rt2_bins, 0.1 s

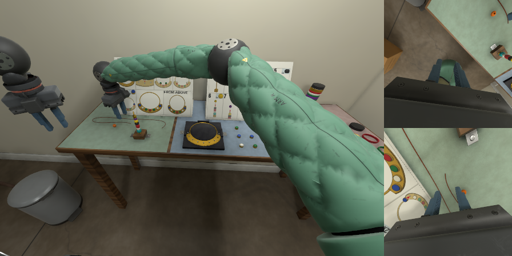R 696 441 56, 0 -1 -100, -99 14 0, 36. L 453 501 180, 0 0 -100, 55 -83 0, 30. Head 7 41. Camera 144 19 488, 75 9 -66, 12 -99 1

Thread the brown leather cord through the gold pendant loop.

0 129 128 125 129 128 131 172 128 128 128 128 128 128 185 128 128
